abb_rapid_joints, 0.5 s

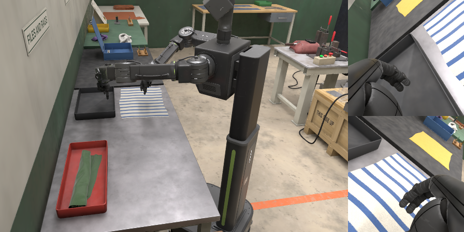R joints 94 10 -117 96 55 -81 138, 535 -4 92, 10 14 -99, 79 -62 0, 37, tips 13 15 105, 20 64 106, 5 64 105, -9 34 56, -18 32 50. L joints 86 32 -107 62 105 -35 -14, 673 168 93, 0 0 -100, -79 62 0, 60, tips 13 -3 105, 20 -75 106, 6 -75 105, -9 -33 56, -18 -33 50. Torso joints 769. Base. Camera -469 1255 822, 46 -74 -49, -84 -54 3
T_ROB_R: MoveAbsJ [93.6,9.6,-116.8,96.1,55.0,-81.1,138.1], vmax, fine, tool0;
T_ROB_R: g_MoveTo 36.5;
T_ROB_R: Set_thumb [12.6,14.7,104.8];
T_ROB_R: Set_index [19.9,63.9,105.7];
T_ROB_R: Set_middle [5.2,63.9,105.4];
T_ROB_R: Set_ring [-8.7,34.1,55.6];
T_ROB_R: Set_little [-18.0,32.4,50.3];
T_ROB_L: MoveAbsJ [85.9,32.2,-106.5,62.2,104.8,-35.3,-14.1], vmax, fine, tool0;
T_ROB_L: g_MoveTo 60.1;
T_ROB_L: Set_thumb [12.6,-2.6,104.8];
T_ROB_L: Set_index [20.0,-75.5,105.7];
T_ROB_L: Set_middle [5.6,-75.2,104.9];
T_ROB_L: Set_ring [-8.7,-33.3,55.8];
T_ROB_L: Set_little [-17.6,-32.7,49.7];
Set_torso [769.2];
Set_base [0.0,0.0,0.0];

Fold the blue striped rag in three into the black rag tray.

T_ROB_R: MoveAbsJ [93.6,9.4,-116.8,96.1,55.0,-81.3,138.2], vmax, fine, tool0;
T_ROB_R: Set_thumb [12.7,14.4,104.6];
T_ROB_R: Set_index [20.7,64.5,105.3];
T_ROB_R: Set_middle [5.3,64.7,105.1];
T_ROB_R: Set_ring [-8.7,34.2,55.5];
T_ROB_R: Set_little [-17.6,32.9,50.0];
T_ROB_L: MoveAbsJ [85.9,32.4,-106.5,62.4,104.7,-35.2,-14.1], vmax, fine, tool0;
T_ROB_L: g_MoveTo 60.7;
T_ROB_L: Set_thumb [12.2,-2.4,104.2];
T_ROB_L: Set_index [20.7,-75.0,105.6];
T_ROB_L: Set_middle [5.4,-74.8,105.2];
T_ROB_L: Set_ring [-9.1,-34.1,56.4];
T_ROB_L: Set_little [-18.1,-32.7,49.3];
Set_base [16.0,-45.2,-10.2];
